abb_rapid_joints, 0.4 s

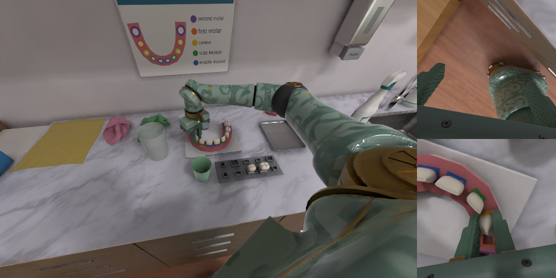R joints 84 47 -83 85 -132 102 4, 554 -294 48, 0 0 -100, -4 100 0, 17. L joints 61 71 -62 121 109 -107 81, 405 336 56, 0 0 -100, 0 -100 0, 110. Torso joints 271. Base. Head -38 45. Camera 157 -49 508, 56 -43 -71, -61 -79 0
T_ROB_R: MoveAbsJ [84.3,46.7,-82.8,85.3,-132.4,101.8,4.5], vmax, fine, tool0;
T_ROB_R: g_MoveTo 17.5;
T_ROB_L: MoveAbsJ [61.5,71.2,-62.2,121.3,109.0,-106.8,81.4], vmax, fine, tool0;
T_ROB_L: g_MoveTo 110.0;
Set_torso [271.1];
Set_base [0.0,0.0,0.0];
Set_head [-37.9,45.1];

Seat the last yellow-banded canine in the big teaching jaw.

T_ROB_R: MoveAbsJ [84.4,46.9,-82.8,85.7,-132.5,102.0,4.7], vmax, fine, tool0;
T_ROB_R: g_MoveTo 32.5;
T_ROB_L: MoveAbsJ [61.5,71.3,-62.2,121.5,109.1,-106.8,81.5], vmax, fine, tool0;
Set_head [-37.8,45.1];
